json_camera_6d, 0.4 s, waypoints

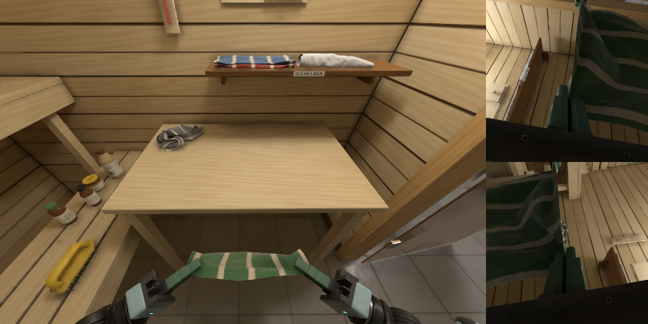R 134 242 381, -82 -43 38, -2 -65 -76, 2. L -111 243 380, 82 -44 38, 0 66 75, 2. Base. Head 0 42. Camera 1262, 0 -74 -67
{"right": {"position": [0.134, 0.242, 0.381], "rotation": [-0.578, 0.629, -0.521, -0.017, -0.647, -0.762], "gripper": 0.002}, "left": {"position": [-0.111, 0.243, 0.380], "rotation": [0.579, 0.616, -0.534, -0.001, 0.656, 0.755], "gripper": 0.002}, "base": [0.000, 0.000, 0.000], "head": [-0.002, 0.732]}

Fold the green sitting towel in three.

{"right": {"position": [0.134, 0.242, 0.381], "rotation": [-0.578, 0.628, -0.521, -0.017, -0.648, -0.762], "gripper": 0.000}, "left": {"position": [-0.112, 0.243, 0.380], "rotation": [0.579, 0.615, -0.535, -0.002, 0.657, 0.754], "gripper": 0.000}, "base": [0.000, 0.000, 0.000], "head": [-0.004, 0.732]}
